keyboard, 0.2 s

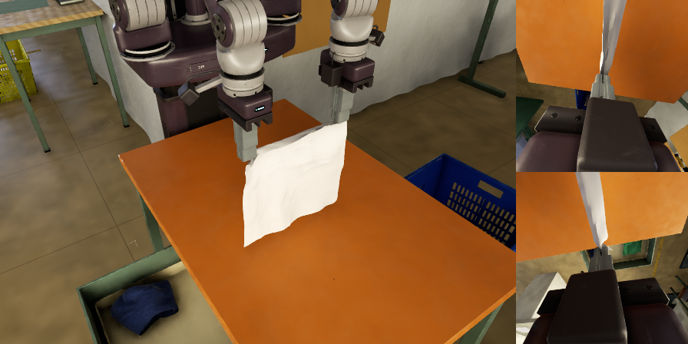R -32 409 578, 0 100 0, 53 0 -85, 2. L 151 409 697, -1 100 0, -54 -1 84, 2. Base. Camera 1481, -2 62 79, 100 3 0

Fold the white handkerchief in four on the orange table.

R> a9 f27 w15 L> a10 f27 w15
